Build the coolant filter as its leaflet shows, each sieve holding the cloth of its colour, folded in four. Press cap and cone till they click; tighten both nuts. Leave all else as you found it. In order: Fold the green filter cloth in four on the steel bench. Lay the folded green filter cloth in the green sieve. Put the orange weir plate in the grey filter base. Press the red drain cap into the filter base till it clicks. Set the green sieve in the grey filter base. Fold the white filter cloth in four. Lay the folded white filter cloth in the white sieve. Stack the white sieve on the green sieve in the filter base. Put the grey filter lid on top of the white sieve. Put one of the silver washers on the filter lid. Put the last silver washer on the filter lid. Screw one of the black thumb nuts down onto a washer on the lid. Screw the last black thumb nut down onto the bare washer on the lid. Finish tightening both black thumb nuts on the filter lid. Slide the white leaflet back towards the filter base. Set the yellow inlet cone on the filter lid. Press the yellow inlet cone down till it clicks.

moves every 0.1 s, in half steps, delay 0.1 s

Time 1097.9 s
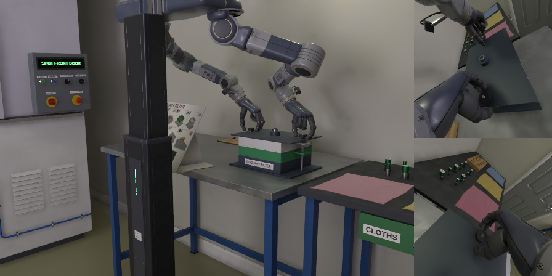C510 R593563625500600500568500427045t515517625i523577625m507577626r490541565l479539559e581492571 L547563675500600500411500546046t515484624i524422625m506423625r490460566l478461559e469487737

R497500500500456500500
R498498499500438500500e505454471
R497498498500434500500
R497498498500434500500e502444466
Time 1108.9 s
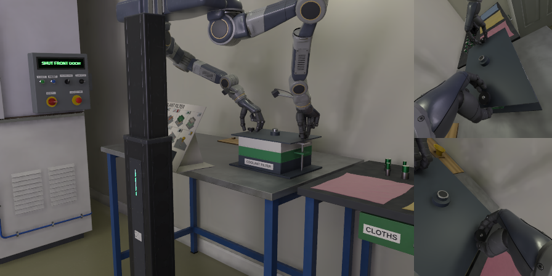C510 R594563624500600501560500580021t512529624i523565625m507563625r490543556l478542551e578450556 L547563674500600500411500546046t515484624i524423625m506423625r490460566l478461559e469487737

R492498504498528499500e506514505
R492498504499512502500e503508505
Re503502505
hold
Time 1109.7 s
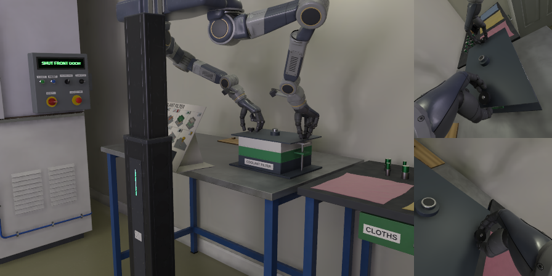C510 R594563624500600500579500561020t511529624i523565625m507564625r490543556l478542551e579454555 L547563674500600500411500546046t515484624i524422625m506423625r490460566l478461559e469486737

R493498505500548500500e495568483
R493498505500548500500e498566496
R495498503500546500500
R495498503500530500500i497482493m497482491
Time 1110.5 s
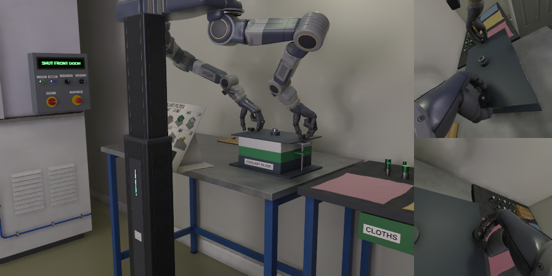C510 R594564622500600499598500522012t512533623i523566625m505553620r490543556l478542551e577471552 L547563674500600500411500546046t515484624i524422625m506423625r490460566l478461559e469487737

Rt505510497i499492498m500503501
R495496519502498501500t499498500i500499500m500503501
Rt499497500i500501500m499505501
Rt500496500i500502500m500506501
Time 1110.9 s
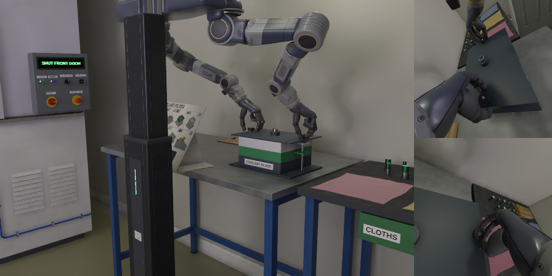C510 R594563623500600499598500521014t510531623i523568625m505553620r490543556l478542551e578471552 L547563674500600500411500546046t515484624i524422625m506423625r490460566l478461559e469486737

Rt501496500i500503500m500508502
Rt503486501i500512500m500520504r500498503l500499501
Rt503487501i500512500m501526505r500498506l501498505
Rt504489501i500508500m502524503r500499505l500498504
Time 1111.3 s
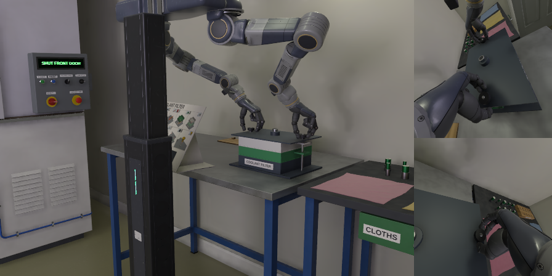C510 R593563625500600500598500522034t512522623i523575625m504567623r490541557l478541551e578471553 L547563675500600500411500546046t515484624i524422625m506423625r490460566l478461559e469486737

Rt502496501i500499500m502510502r500500503l501498506
Rm501499500r500500502
Rr500500502l501500504
Rm500496500r500500502l500500502
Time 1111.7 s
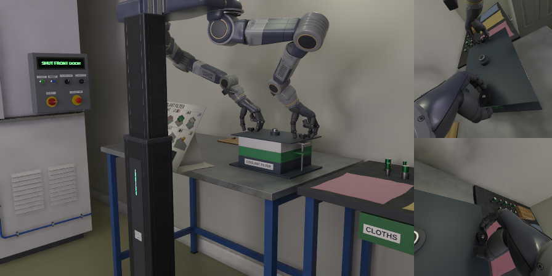C510 R593563625500600500597500522049t514515625i523578625m506581625r490541562l479539558e578471553 L547563675500600500411500546046t515484624i524422625m506423625r490460566l478461559e469487737

Rr500500502
Rr500500502
Rr500500502
hold
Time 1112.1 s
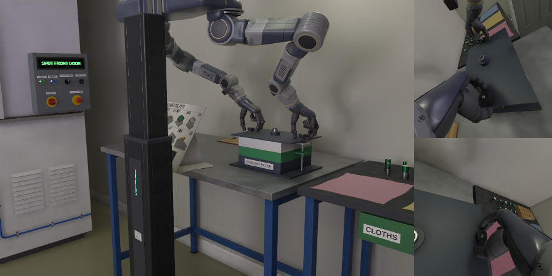C510 R593563625500600500597500522048t514515625i523577625m506578625r490541565l478539559e578471553 L547563675500600500411500546046t515484624i524423625m506423625r490460566l478461559e469487737

Rr500499501 Lt500495500i500505500m500505500
hold
Lm500505500
Lt500496500i500505500m500505500
Lm500505500
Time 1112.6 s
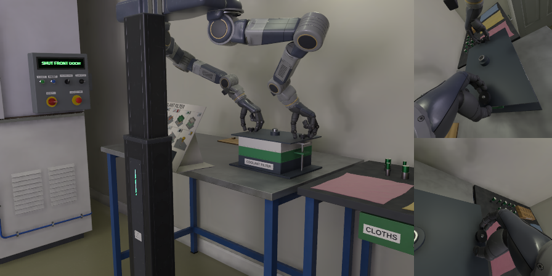C510 R593563625500600500597500522047t514515625i523577625m506578625r490540566l478539559e578471553 L547563675500600500411500546037t515479624i524427625m506428625r490460566l478461559e469487737

Lt500497500i500504500m500505500
Lt500496500i500504500m500505500
Lt500496500i500504500m500502500
Lt500496500i500502500m500500499
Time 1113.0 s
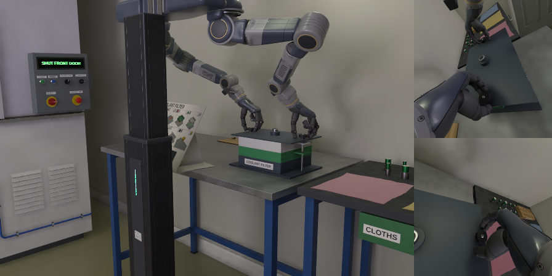C510 R593563625500600500597500522047t514515625i523577625m506578625r490540566l478539559e578471553 L547563675500600500411500546029t515476624i524432625m506433626r490460566l478461559e469487737

Lt500499500i500499500m500499500
Lt501488497i499506498m500508497r500500499
Lt502474491i498514496m499515495r500500497l501499498
Lt504463484i497521493m499521491
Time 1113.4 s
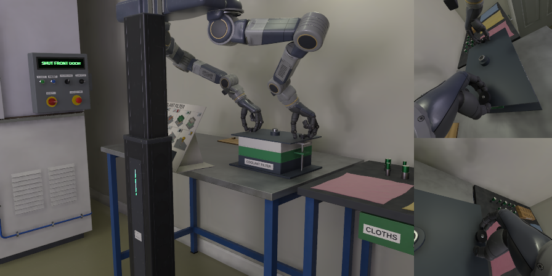C510 R593563625500600500597500522047t514515625i523577625m506578625r490540566l478539559e578471553 L547563675500600500411500546024t515472624i524433625m507434625r490460565l478461559e469487737

Lr500500497l501499497
Li497520493r500500497
R496498499 Lm499518492l500500498
Lr500500497l500500498
hold
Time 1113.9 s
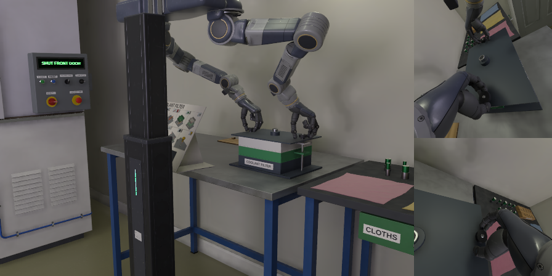C510 R593563625500600500597500523047t514515625i523577625m506578625r490540566l478539559e578471553 L547563675500600500411500546022t515471624i524434625m507435625r490460560l479460555e469487737

Lr500499497l500499498
L496498499500510500500
L494498498500528500500r500499498l500499498
L494500498500540500500
L496500499500544500500
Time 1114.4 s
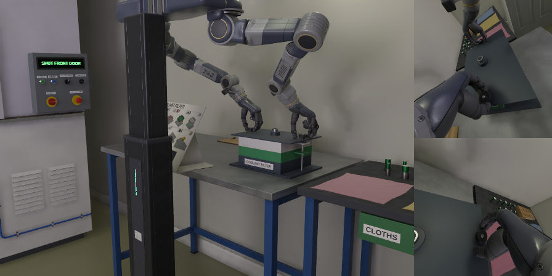C510 R593563625500600500597500522047t514515625i523577625m506578625r490540566l478539559e578471553 L547563675500600500416500554022t516471624i523433625m507435625r490459558l478459553e471483738

L494498498501548498500i498521493r499499499l500499498
L494498498500548500500
L492498497500538500500t499464484
L492498497500522500500
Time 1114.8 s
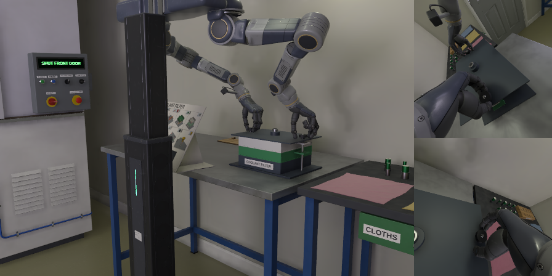C510 R593563625500600500597500522047t514515625i523577625m506578625r490540566l478539559e578471553 L548563675500600500438500579021t519471624i524433625m506437625r490458556l478458551e473483737

hold
hold
Lt498471489i497517495m499513495r500499499
Lt498488497i499506498m500505498r500499500
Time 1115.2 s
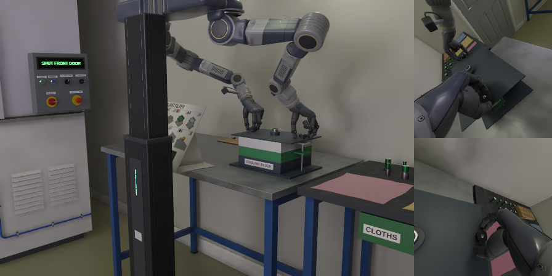C510 R593563625500600500597500523047t514515625i523577625m506578625r490540566l478539559e578471553 L548563675500600500445500584021t519471624i525434625m505437625r490458556l478458551e473485736

Lt500501500i500499500m500499500r500501500
Lt500502500i500498500m501498500r500501500
Lt500503500i500497500m501497500
Lt500504500i500496500m501496500
Lt498511500i500490500m501489500r500501504l500501501
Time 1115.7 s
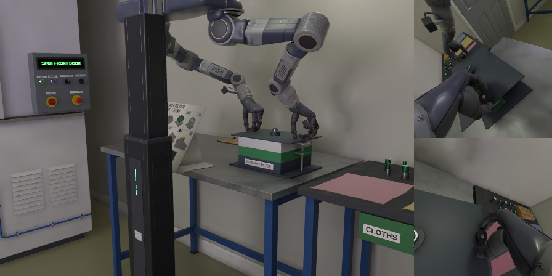C510 R593563625500600500597500523047t514515625i523577625m506578625r490540566l478539559e578471553 L547563674500600500446500584029t519475624i525430625m506432625r490458556l478458550e473485736

Lt497509500i499493500m501488499l501502505
Lt497506500m500492500r500501507l500502504
Lt497502500m500498500l501502506
Lr500501503
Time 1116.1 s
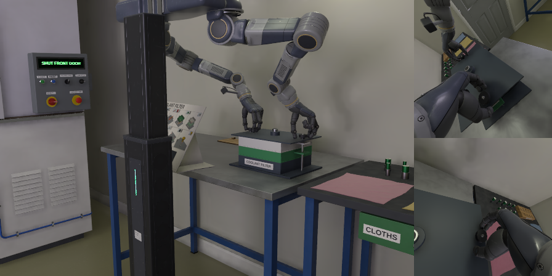C510 R593563625500600500597500522047t514515625i523577625m506578625r490540566l478539559e578471553 L547563675500600500446499584046t516484624i524423625m506422625r490460563l478460555e473486736

Lr500500502l501501504
Lr500500502
hold
Lr500500502
Lt500497500i500504500m500503500r500500501
Lt500495500i500505500m500505500
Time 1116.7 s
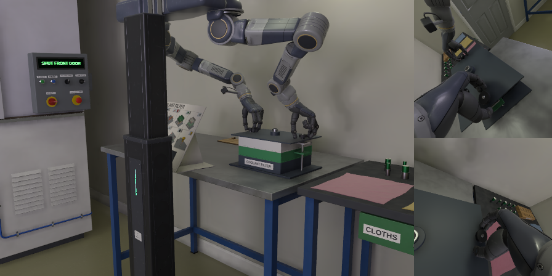C510 R593563625500600500597500523047t514515625i523577625m506578625r490540566l478539559e578471553 L547563674500600500446499584046t515484624i524423625m506423625r490460565l479461559e473486736

Li500505500m500505500
Lt500496500i500505500m500505500
Lt500496500i500505500m500505500
Lt500496500i500505500m500505500
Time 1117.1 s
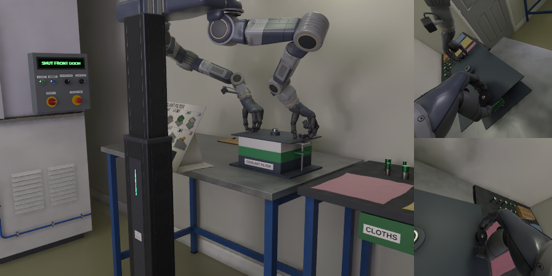C510 R593563625500600500597500523047t514515625i523577625m506578625r490540566l478539559e578471553 L547563675500600500446499584035t515479624i524429625m506429625r490460566l479461559e473486736

Lt500496500i500505500m500505500
Lt500496500i500505500m500505500
Lt500496500i500501500m500500499
Lt500496500m500499500
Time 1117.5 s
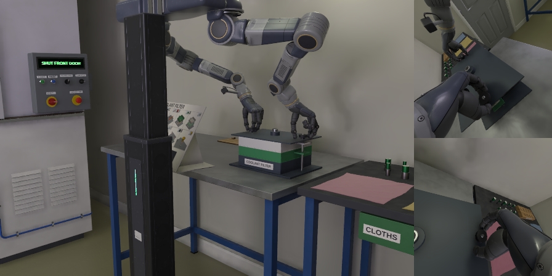C510 R593563625500600500597500522047t514515625i523577625m506578625r490540566l478539559e578471553 L547563674500600500446500584027t515475624i524434626m506433626r490460566l479461559e474486736

Lt501486496i498508497m500508497r500500499
Lt503470489i497518494m499517494r500500497l500499498
Lt505458479i496525490m499524489l501500497
Lr500500497l501500497
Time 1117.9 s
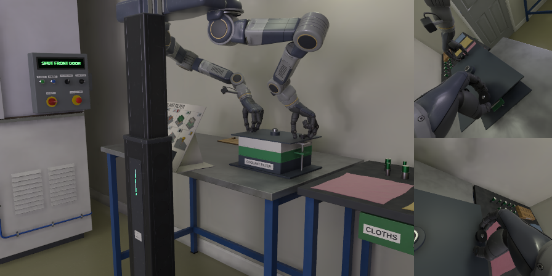C510 R593563625500600500597500523047t514515625i523577625m506578625r490540566l478539559e578471553 L547563674500600500446500584023t516472624i524434625m507433625r490460565l479461559e473486736

Li497524491r500500497l501499497
Lr500500497l501500498
Lt504459479r500500497l500500498
Li495522491m495523489r500500497l500500498
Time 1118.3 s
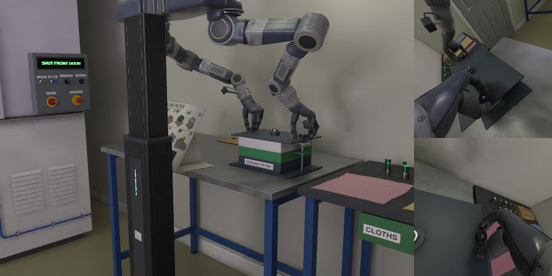C510 R593563625500600500597500522047t514515625i523577625m506578625r490540566l478539559e578471553 L547563675500600500446500584021t517471624i526436625m510434625r490460561l479460555e473486736

L494498501500512500500
L496498499498524499500
L500498500498520499500i495522491m503522490r500499498l500499498
L498498499i495524490m505518491
